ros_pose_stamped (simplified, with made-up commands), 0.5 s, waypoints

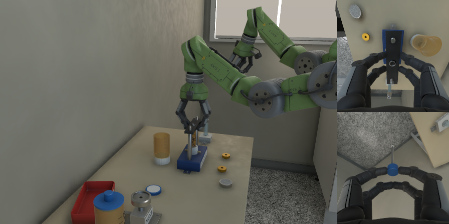R 536 -414 250, 31 -15 -94, 43 90 0, 17, tips 18 -16 131, 18 17 131, -18 5 130, -18 -6 130. L 542 17 143, 0 0 -100, 98 22 0, 26, tips 19 21 146, 18 -21 147, -18 -22 146, -18 21 146. Base. Camera 119 941 519, 47 -83 -31, -87 -49 0
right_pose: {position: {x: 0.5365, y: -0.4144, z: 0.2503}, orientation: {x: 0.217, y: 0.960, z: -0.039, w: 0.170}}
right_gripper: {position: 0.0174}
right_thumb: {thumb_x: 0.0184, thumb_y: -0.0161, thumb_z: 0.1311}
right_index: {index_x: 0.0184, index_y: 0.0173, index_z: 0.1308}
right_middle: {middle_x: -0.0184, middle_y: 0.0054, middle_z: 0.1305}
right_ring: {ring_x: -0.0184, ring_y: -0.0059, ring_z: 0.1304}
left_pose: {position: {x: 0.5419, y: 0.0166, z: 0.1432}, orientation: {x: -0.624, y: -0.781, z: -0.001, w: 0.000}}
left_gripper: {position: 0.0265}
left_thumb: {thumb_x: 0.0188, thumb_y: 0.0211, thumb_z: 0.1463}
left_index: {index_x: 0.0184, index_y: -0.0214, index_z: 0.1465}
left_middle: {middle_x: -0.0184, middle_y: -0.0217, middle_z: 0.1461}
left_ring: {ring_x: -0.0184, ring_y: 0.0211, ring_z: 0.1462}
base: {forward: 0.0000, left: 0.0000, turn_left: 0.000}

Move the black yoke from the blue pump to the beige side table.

right_pose: {position: {x: 0.5367, y: -0.4142, z: 0.2504}, orientation: {x: 0.217, y: 0.960, z: -0.039, w: 0.170}}
right_gripper: {position: 0.0027}
right_thumb: {thumb_x: 0.0186, thumb_y: -0.0022, thumb_z: 0.1223}
right_index: {index_x: 0.0204, index_y: -0.0057, index_z: 0.1148}
right_middle: {middle_x: -0.0184, middle_y: -0.0154, middle_z: 0.1154}
right_ring: {ring_x: -0.0184, ring_y: 0.0143, ring_z: 0.1154}
left_pose: {position: {x: 0.5421, y: 0.0170, z: 0.1544}, orientation: {x: -0.624, y: -0.781, z: -0.001, w: 0.000}}
left_gripper: {position: 0.0094}
left_thumb: {thumb_x: 0.0188, thumb_y: 0.0041, thumb_z: 0.1393}
left_index: {index_x: 0.0184, index_y: 0.0037, index_z: 0.1355}
left_middle: {middle_x: -0.0184, middle_y: 0.0013, middle_z: 0.1361}
left_ring: {ring_x: -0.0184, ring_y: -0.0017, ring_z: 0.1367}
base: {forward: 0.0002, left: 0.0002, turn_left: 0.000}
